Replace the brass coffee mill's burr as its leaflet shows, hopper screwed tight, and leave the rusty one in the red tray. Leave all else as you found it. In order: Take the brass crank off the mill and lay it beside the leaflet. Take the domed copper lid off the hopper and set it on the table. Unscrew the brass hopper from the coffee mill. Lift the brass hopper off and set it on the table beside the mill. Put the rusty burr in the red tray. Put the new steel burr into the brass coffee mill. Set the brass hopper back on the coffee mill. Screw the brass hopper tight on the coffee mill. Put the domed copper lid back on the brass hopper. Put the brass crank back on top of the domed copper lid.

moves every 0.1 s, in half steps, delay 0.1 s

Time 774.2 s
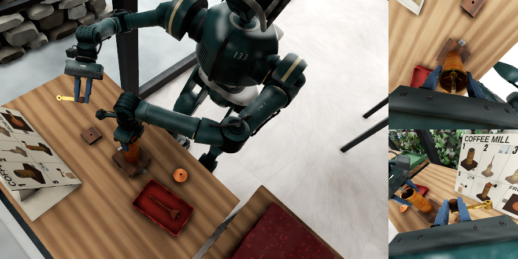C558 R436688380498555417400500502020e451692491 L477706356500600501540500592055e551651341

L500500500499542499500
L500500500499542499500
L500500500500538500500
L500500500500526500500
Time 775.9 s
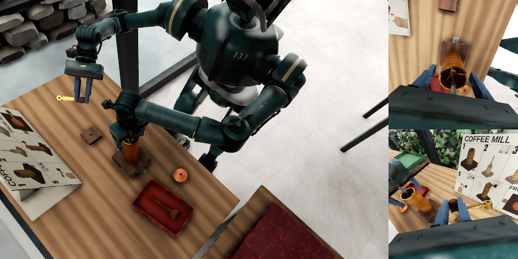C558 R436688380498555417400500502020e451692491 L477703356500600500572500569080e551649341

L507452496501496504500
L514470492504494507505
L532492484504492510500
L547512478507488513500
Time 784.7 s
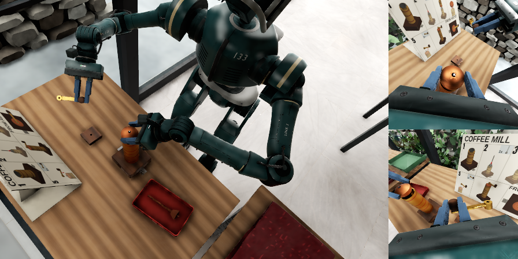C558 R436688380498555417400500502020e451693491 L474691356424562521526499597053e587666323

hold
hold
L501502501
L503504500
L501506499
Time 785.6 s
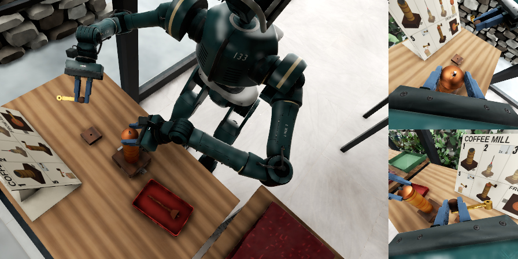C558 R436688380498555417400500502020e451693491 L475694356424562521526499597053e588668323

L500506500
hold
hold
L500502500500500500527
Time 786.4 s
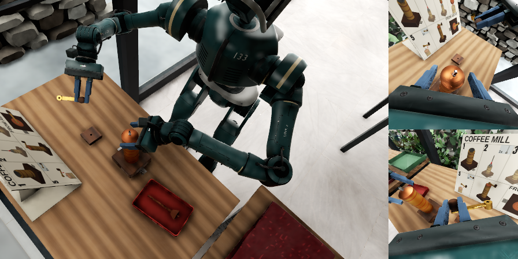C558 R436688380498555417400500502020e451693491 L475695356424562521526499597078e588669323

hold
L504494499
L510486499
L517476495
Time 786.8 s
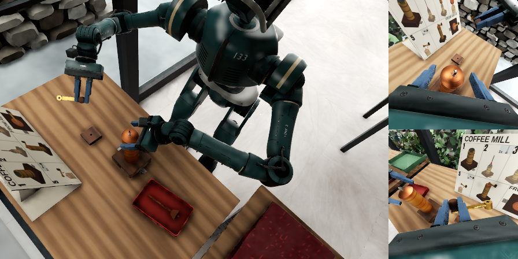C558 R436688380498555417400500502020e451693491 L475694355424562521526499597080e588668323

L523466492
R507498499497500500500 L530464485500496500500
R519494494496496498500 L536470472500490500500
R539488486492488497500 L543476455500484503500
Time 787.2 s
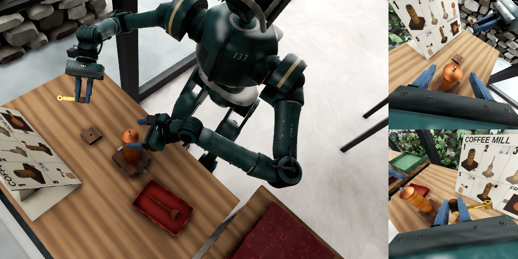C558 R437688380499554416400500502020e451693491 L481687353424562519524499597080e593665322

R563480477485482495500 L553480437501476504500
R576476476480478494500 L559484431501472504500e575488498
R577476477478474491500 L557484438498476504500
R573476481478472491500 L545484452500482503500
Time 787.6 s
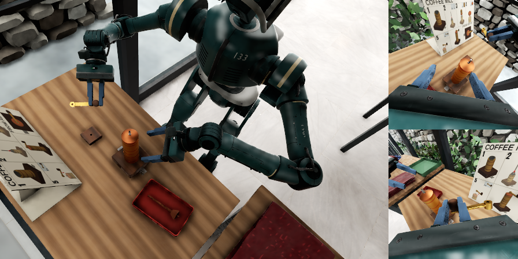C558 R451683375513543411401504487020e453697489 L493683339420559505506500600080e607663320

R569478483476470492500 L529490470500490500500
R567480484476470492500e524538472 L516494485500496500500
R564480487478472491500
R564480489478472491500
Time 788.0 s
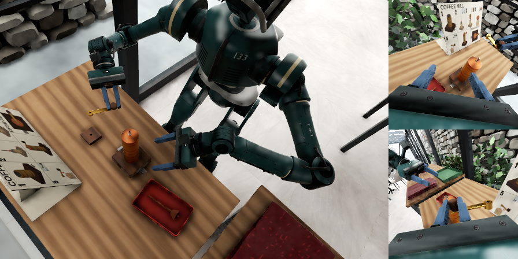C558 R466679371536525410407506464020e457704484 L499680333419558499499500600080e616662321

R567480490476472492500
R573482490478472491500
R578484490478472491500
R574494491479476492500
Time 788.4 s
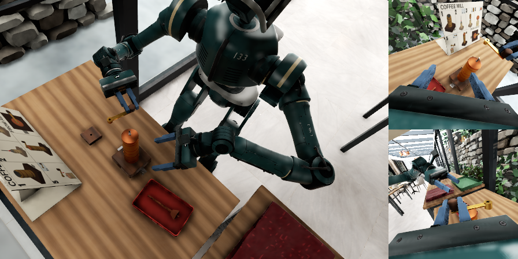C558 R482674369556507417417504445020e463711477 L499681333419559499499500600080e616662321

R560508494485482495500
R538518497490488495500
R520524501494492497500
R507520502
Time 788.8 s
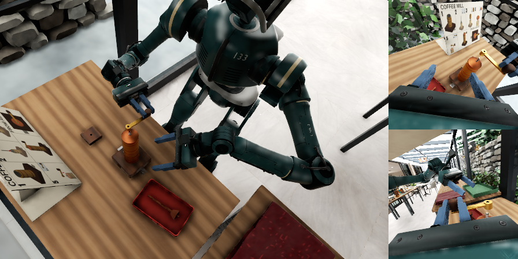C558 R493676368565496424424500435020e470717472 L499681333419559499499500600080e616662321

hold
R500502500500500500500
hold
hold
R496500501499500499500
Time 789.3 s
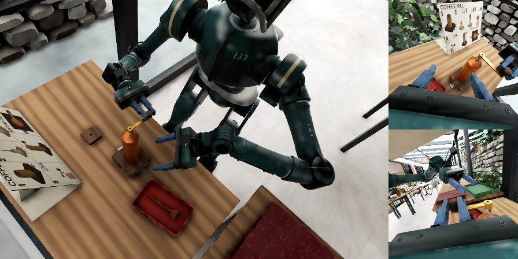C558 R494678368566495425425500434020e472719472 L499681333419559499499500600080e616662321

R494502503
R496506501499498499500
R500508500
R501508499500500500500
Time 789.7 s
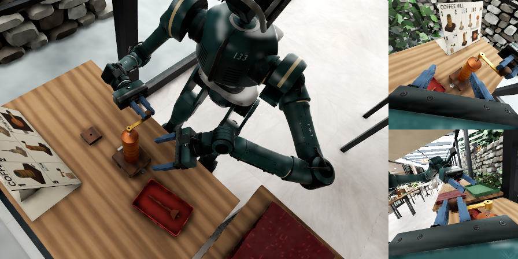C558 R493679368567494426425500433020e473719473 L499681333419559499499500600080e616662321

R500508500
R500508500
R500508500
hold
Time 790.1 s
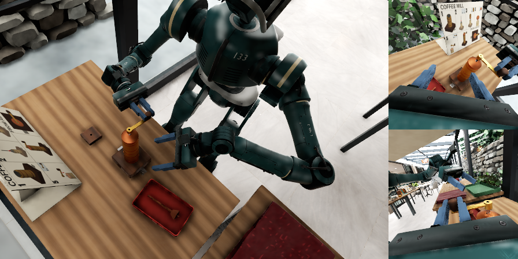C558 R493681368567494426425500433020e474719473 L499681333419559499499500600080e616662321

hold
hold
R500504500
R500510500
R500512500
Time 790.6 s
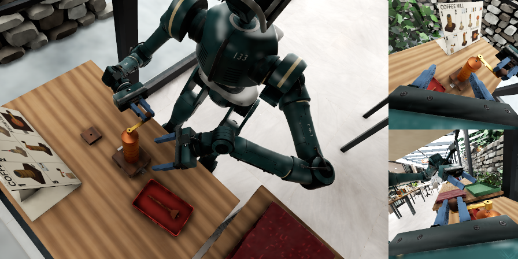C558 R493681368566494426425500433020e474720473 L499681333419559499499500600080e616662321

R500510500
R501506499
hold
R500500500
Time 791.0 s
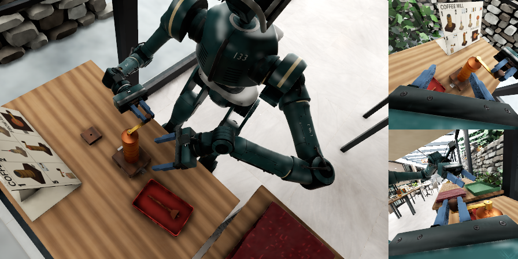C558 R493684368567494426425500433020e475720474 L499681333419559499499500600080e616662321

hold
R500500500501502499515
R500500500500502500509
R500500500500500500500
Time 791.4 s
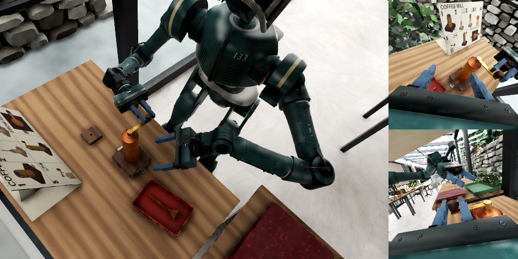C558 R493684368566494425425501434030e475720474 L499681333419559499499500600080e616662321

hold
hold
R500500500507508504500
R499500499514514509500e487488515
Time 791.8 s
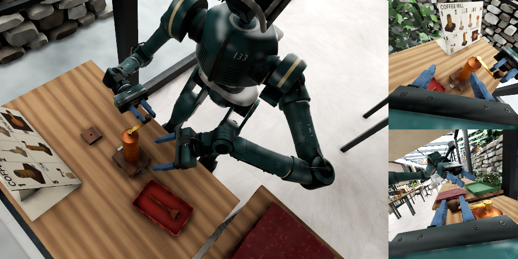C558 R493684368565495425424501435029e475720474 L499681333419559499499500600080e616662321

R500502497519518509500
R499502496521522511500
R499502499522524512500
R499500499522524512500
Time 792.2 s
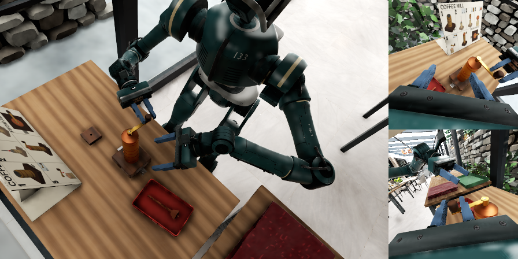C558 R493684367553512416415503447029e471716478 L499681333419559499499500600080e616662321

R499502499524522511500
R497502497524524511500
R497502497521524511500
R497502500519522509500
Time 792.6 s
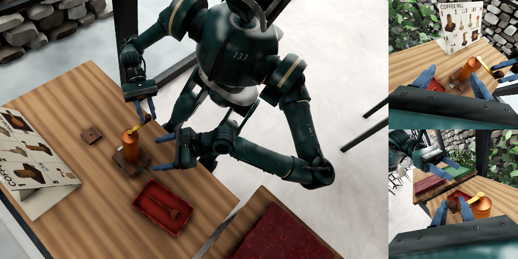C558 R493684367536531412407503463029e465713476 L499681333419559499499500600080e616662321

R490502504519520509500
R484500509517516509500
R478502515511512506500
R471502519508508503500
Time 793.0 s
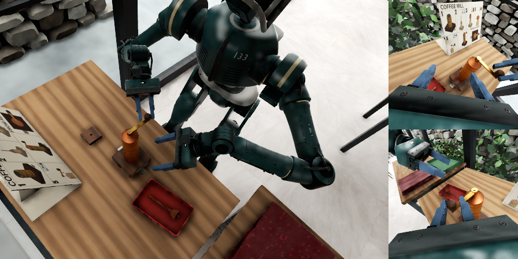C558 R491685368521544413403501477029e462711470 L499681333419559499499500600080e616662321

R460500518506504503500
R451500515
R445502508
R439500499
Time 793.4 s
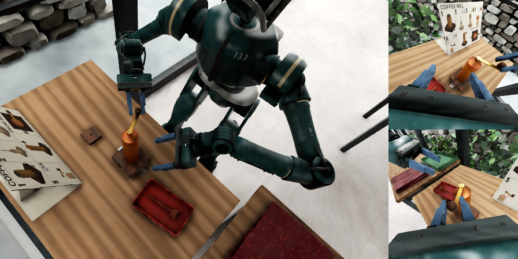C558 R481685372518547414402500480029e459707475 L499681333419559499499500600080e616662321

R441500490
R448498483
R460500480
R470500479
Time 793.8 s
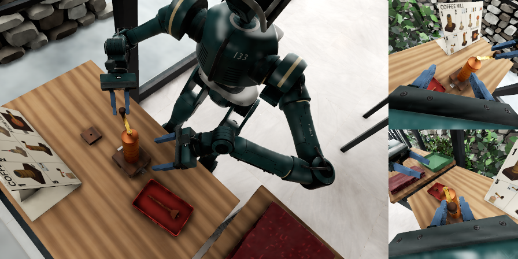C558 R469685370518547414402500479029e456704478 L499681333419559499499500600080e616662321

R478500482
R485500487
hold
R499500499
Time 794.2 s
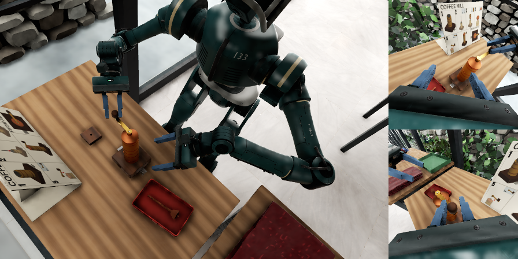C558 R465685366518547414402500479029e455703475 L499681333419559499499500600080e616662321

hold
hold
R500500500500500500515
hold
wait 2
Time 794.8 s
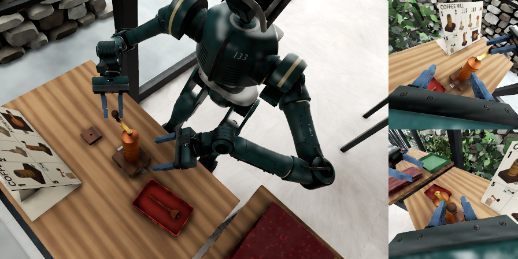C558 R465685366518547414402500480040e455703474 L499681333419559499499500600080e616662321

R500496503
R498488510
R497478520
R495468530
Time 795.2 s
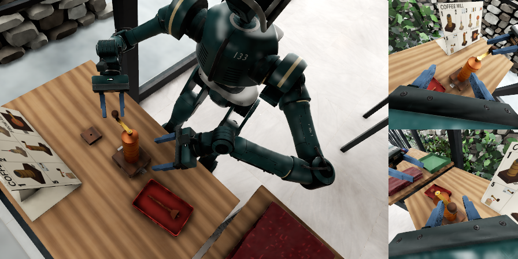C558 R465684367518547414402500480044e455703475 L499681333419559499499500600080e616662321

R487460539500500500536
R480456549
R475458556e492480535
R475458556
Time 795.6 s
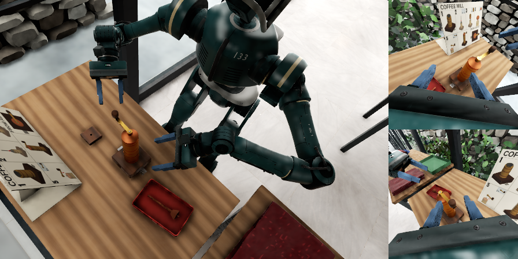C558 R462675376518547414402500480055e452698481 L499681333419559499499500600080e616662321

R482466545
R489478529
R495488515
hold
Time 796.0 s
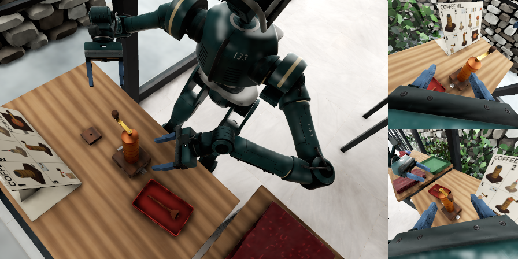C558 R458668386518547414402500480080e451694487 L499681333419559499499500600080e616662321

hold
R500500500
hold
hold
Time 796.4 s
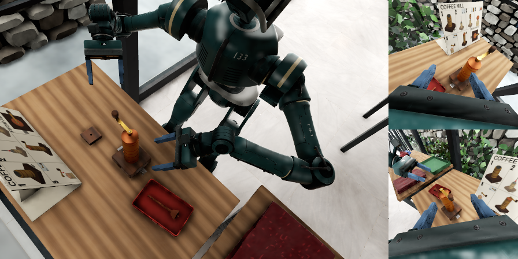C558 R457667386518547414402500480080e451694487 L499681333419559499499500600080e616662321

hold
hold
hold
hold
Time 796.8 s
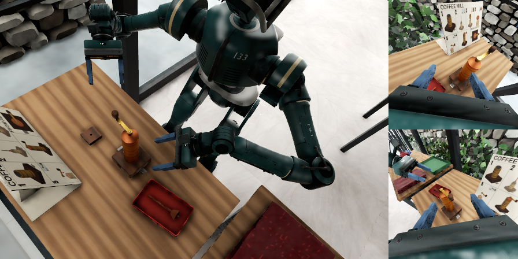C558 R457667386518547414402500480080e451694487 L499681333419559499499500600080e616662321

done
